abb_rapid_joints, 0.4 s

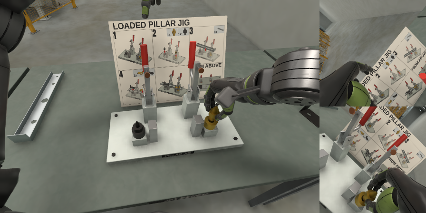R joints 108 47 -92 131 72 -69 61, 405 -83 124, 4 1 -100, 87 48 4, 20, tips 15 29 124, 24 63 125, 6 65 125, -10 43 56, -22 42 51. L joints 115 26 -72 76 -104 100 -133, 552 126 332, 0 0 -100, -100 0 0, 96, tips 15 12 123, 23 -106 124, 6 -106 125, -10 -40 66, -21 -39 60. Torso joints 330. Base. Head 11 47. Camera 101 15 448, 67 13 -73, 19 -98 0
T_ROB_R: MoveAbsJ [107.9,46.9,-92.1,130.9,72.3,-69.3,61.1], vmax, fine, tool0;
T_ROB_R: g_MoveTo 20.1;
T_ROB_R: Set_thumb [15.4,29.1,123.6];
T_ROB_R: Set_index [24.3,63.4,125.1];
T_ROB_R: Set_middle [6.0,65.0,125.4];
T_ROB_R: Set_ring [-10.5,43.0,55.7];
T_ROB_R: Set_little [-21.9,41.6,51.0];
T_ROB_L: MoveAbsJ [114.8,26.0,-71.7,76.2,-103.9,99.7,-132.7], vmax, fine, tool0;
T_ROB_L: g_MoveTo 96.0;
T_ROB_L: Set_thumb [15.0,12.3,123.0];
T_ROB_L: Set_index [23.2,-105.5,124.3];
T_ROB_L: Set_middle [5.9,-106.2,125.3];
T_ROB_L: Set_ring [-9.7,-40.0,66.0];
T_ROB_L: Set_little [-21.0,-39.2,59.9];
Set_torso [330.2];
Set_base [0.0,0.0,0.0];
Set_head [11.0,47.2];

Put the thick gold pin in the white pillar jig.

T_ROB_R: MoveAbsJ [106.8,46.7,-93.0,131.3,70.0,-69.2,61.7], vmax, fine, tool0;
T_ROB_R: g_MoveTo 5.2;
T_ROB_R: Set_thumb [17.4,42.1,119.6];
T_ROB_R: Set_index [22.8,56.5,123.0];
T_ROB_R: Set_middle [5.9,56.3,122.3];
T_ROB_R: Set_ring [-10.2,42.7,55.7];
T_ROB_R: Set_little [-21.4,41.3,51.3];
T_ROB_L: Set_thumb [15.0,12.0,123.1];
T_ROB_L: Set_index [23.3,-105.6,124.3];
T_ROB_L: Set_middle [5.5,-106.2,125.3];
T_ROB_L: Set_little [-20.8,-39.3,59.9];
Set_base [0.0,-0.2,0.0];
